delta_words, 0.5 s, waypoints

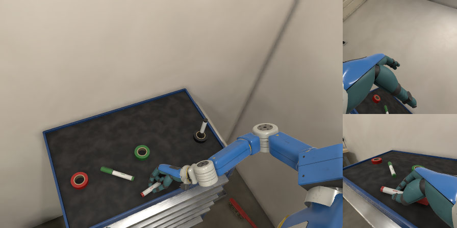R 23 991 401, -53 75 -40, -60 0 80, 3, tips 17 34 125, 16 60 126, 6 44 69. L -33 712 153, 20 -6 98, 92 35 -16, 96, tips 15 12 123, 21 -106 124, 4 -106 125. Camera 1004, 7 79 60, 100 -9 0

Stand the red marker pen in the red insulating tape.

R left 6 up 10 away 1 tipaway 0 close 3t500517494i502484495m500500496 L away 1
